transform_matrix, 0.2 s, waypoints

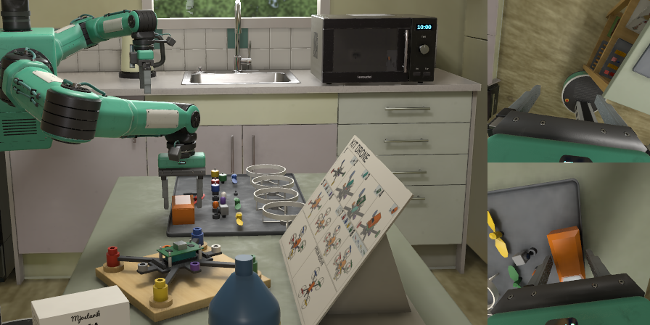R 423 -376 829, 0 0 -100, -99 15 0, 68. L 417 277 1023, 0 0 -100, 0 -100 0, 110. Base. Camera 158 -2013 1341, 24 94 -24, 97 -25 -1
right matrix: -0.153 -0.988 -0.003 0.423 -0.988 0.153 -0.002 -0.376 0.002 0.003 -1.000 0.829; gripper: 0.068
left matrix: 1.000 0.000 -0.003 0.417 0.000 -1.000 0.000 0.277 -0.003 0.000 -1.000 1.023; gripper: 0.110
base: 0.000 0.000 0.000

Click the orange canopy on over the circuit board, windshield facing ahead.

right matrix: -0.151 -0.989 -0.003 0.423 -0.989 0.151 -0.003 -0.376 0.003 0.002 -1.000 0.829; gripper: 0.045
left matrix: 1.000 0.001 -0.003 0.417 0.001 -1.000 -0.001 0.277 -0.003 0.001 -1.000 1.023
